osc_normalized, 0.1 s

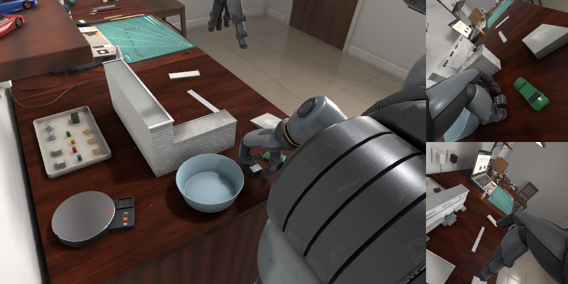R 606 -32 263, 0 0 -100, 100 0 0, 96, tips 17 -13 122, 29 106 124, 6 107 125, -18 107 121. L 399 10 19, -3 13 -99, -95 -30 -1, 22, tips 17 -20 124, 26 -72 125, 6 -44 75, -13 -40 67. Camera 24 370 540, 64 -40 -66, -52 -85 2

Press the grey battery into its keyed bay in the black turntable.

[0.000, 0.000, 0.000, 0.000, 0.000, 0.000, -1.00, 0.000, 0.000, 0.000, 0.000, 0.000, 0.000, 0.000, 0.000, 0.000, 0.000, 0.000, 0.000, 0.000, 0.001, -0.018, 0.000, 0.000, 0.000, 0.55, 0.000, 0.000, 0.000, 0.000, 0.000, 0.000, 0.000, 0.000, 0.000, 0.000, 0.000, 0.000]
